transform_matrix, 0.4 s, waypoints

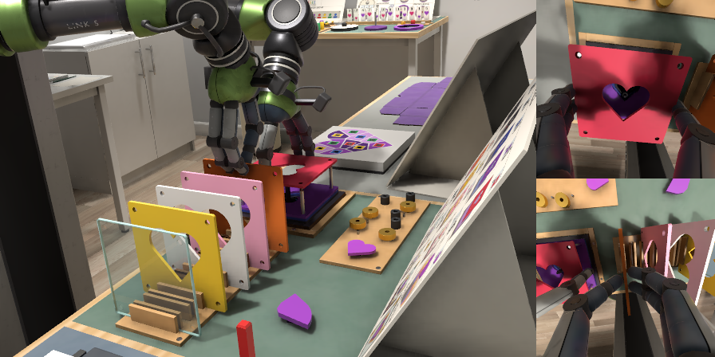R 407 27 138, 0 -7 -100, 0 -100 7, 6, tips 0 -12 146, 12 11 146, -12 11 146. L 398 172 74, 1 2 -100, 0 -100 -2, 126, tips 0 72 145, 12 -71 147, -12 -71 147. Base. Camera 850 -637 414, -48 80 -36, 87 49 -8
right matrix: 1.000 -0.003 -0.002 0.407 -0.003 -0.998 -0.069 0.027 -0.001 0.069 -0.998 0.138; gripper: 0.006; thumb: 0.000 -0.012 0.146; index: 0.012 0.011 0.146; middle: -0.012 0.011 0.146
left matrix: 1.000 0.004 0.013 0.398 0.004 -1.000 0.017 0.172 0.013 -0.017 -1.000 0.074; gripper: 0.126; thumb: 0.000 0.072 0.145; index: 0.012 -0.071 0.147; middle: -0.012 -0.071 0.147
base: 0.000 0.000 0.000

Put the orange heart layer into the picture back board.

right matrix: 1.000 -0.003 -0.002 0.408 -0.004 -0.998 -0.069 0.027 -0.002 0.069 -0.998 0.138; index: 0.012 0.011 0.147; middle: -0.012 0.011 0.147
left matrix: 1.000 0.004 0.008 0.398 0.004 -1.000 0.024 0.173 0.008 -0.024 -1.000 0.062; gripper: 0.110; thumb: 0.000 0.037 0.151; index: 0.012 -0.041 0.152; middle: -0.012 -0.042 0.152
